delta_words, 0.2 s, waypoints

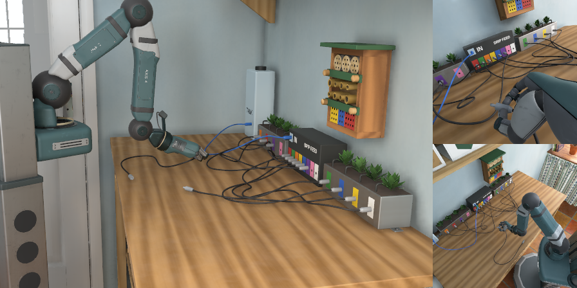R -50 432 1686, 40 56 73, 84 10 -54, 1, tips 18 36 106, 19 58 108, 7 46 62. Base. Camera 479, 0 22 97, 100 -2 0

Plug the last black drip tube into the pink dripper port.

R right 31 up 35 away 20 tipaway 6 cw 4 tipleft 8 close 1t502518489i504482488m500500500 B500500500
